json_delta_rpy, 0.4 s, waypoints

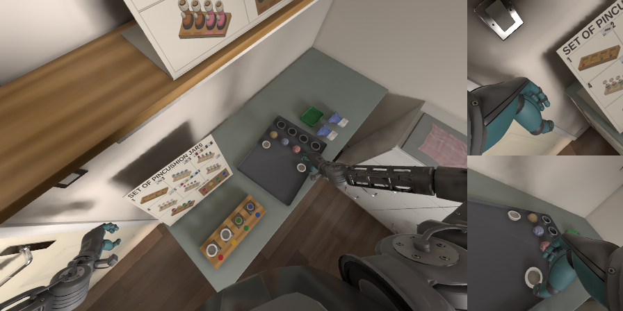R 329 -466 77, 0 0 -100, 97 -23 0, 60, tips 15 9 124, 23 84 126, 7 84 126, -10 40 66. L 296 428 209, 0 2 -100, -96 -28 -1, 29, tips 15 -25 124, 24 -69 125, 6 -69 126, -10 -40 66. Base. Head -19 69. Camera 213 -18 872, 34 -12 -93, -33 -94 0

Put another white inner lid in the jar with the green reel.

{"right": {"position": {"x": 1.4, "y": -4.0, "z": -53.7}, "rotation": {"roll": -0.1, "pitch": -0.4, "yaw": -0.7}, "thumb": {"thumb_x": 0.0, "thumb_y": -0.3, "thumb_z": 0.0}, "index": {"index_x": 0.0, "index_y": 0.4, "index_z": 0.0}, "middle": {"middle_x": -0.1, "middle_y": -0.6, "middle_z": 0.1}, "ring": {"ring_x": 0.0, "ring_y": 0.0, "ring_z": 0.1}}, "left": {"position": {"x": -0.1, "y": 0.0, "z": 0.0}, "grip": 0.31, "thumb": {"thumb_x": -0.1, "thumb_y": 0.3, "thumb_z": 0.0}, "index": {"index_x": -0.2, "index_y": -0.5, "index_z": 0.6}, "middle": {"middle_x": 0.0, "middle_y": -0.2, "middle_z": 0.1}, "ring": {"ring_x": 0.0, "ring_y": 0.0, "ring_z": 0.1}}, "base": {"forward": 0.1, "left": -0.1, "turn_left": 0.0}, "head": {"pan": 0.1, "tilt": 0.0}}
